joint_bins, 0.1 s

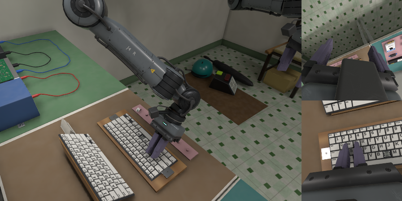R joints 3 38 -51 81 -12 -82 -29, 292 -388 23, 1 -60 -80, -100 -1 0, 15. L joints 14 -8 -29 91 19 -104 63, 462 9 248, 1 -10 -100, 77 -63 7, 94. Torso joints 674. Base. Camera 595 -657 569, -59 50 -63, 63 77 2

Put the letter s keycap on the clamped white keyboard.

128 128 128 128 128 128 128 82 128 128 128 128 128 128 128 255 128 128 128 128
